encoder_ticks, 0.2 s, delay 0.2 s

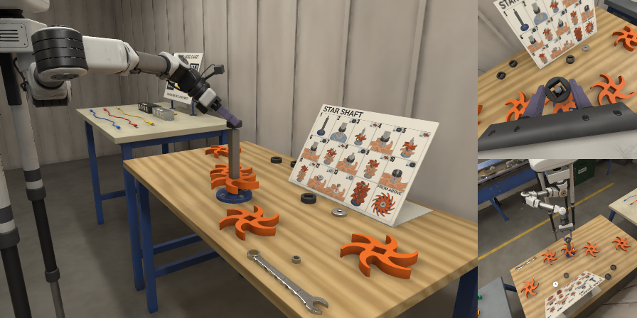R joints 80 105 -88 131 -122 63 73, 750 -105 248, 72 -11 -68, -14 -99 1, 46. Torso joints 630. Base. Camera 471 -1142 446, 26 92 -29, 96 -28 0
2954,3238,1051,3541,654,2764,2882,46,630,0,0,2048

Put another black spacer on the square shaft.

2956,3227,1039,3543,644,2760,2885,35,630,0,0,2048
